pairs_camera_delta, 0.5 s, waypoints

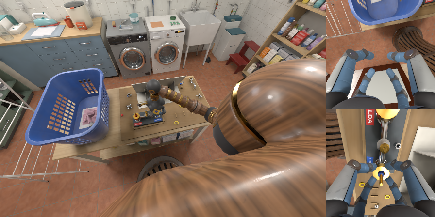R -54 24 858, 0 52 85, 46 -76 47, 44, tips 0 -29 178, 32 1 178, 1 34 178, -32 1 178. L -587 165 301, 0 52 85, 67 -63 39, 60, tips 0 40 178, 40 0 178, 0 -40 179, -40 0 178. Base. Head -28 58. Camera 1650, 0 -53 -85

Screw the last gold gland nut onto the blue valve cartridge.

R: position x=+0 y=+0 z=+2 rotation rx=-0.1 ry=+15.6 rz=+25.5 grip=-15 thumb thumb_x=+2 thumb_y=+13 thumb_z=-6 index index_x=-17 index_y=+1 index_z=-8 middle middle_x=-2 middle_y=-18 middle_z=-8 ring ring_x=+15 ring_y=-2 ring_z=-6 | L: position x=+0 y=+0 z=+0 grip=+1 thumb thumb_x=+0 thumb_y=+0 thumb_z=+0 index index_x=+0 index_y=+0 index_z=+0 middle middle_x=+0 middle_y=-1 middle_z=+0 ring ring_x=+0 ring_y=+0 ring_z=+0 | base forward=+0 left=+0 turn_left=+0.0
